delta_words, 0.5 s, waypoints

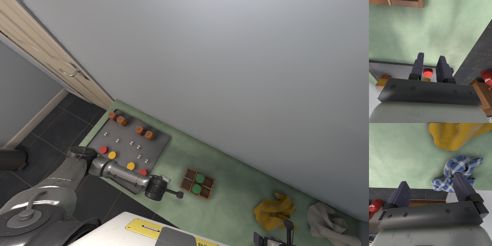R 358 713 -266, 0 100 0, 97 0 -26, 94. L -113 770 -50, 0 100 0, -51 0 -86, 30. Base. Head 15 69. Camera 883, 0 93 36, 100 0 0

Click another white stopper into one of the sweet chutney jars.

R right 0 tipaway 0 L left 140 down 15 away 14 ccw 52 B500500500 E500500
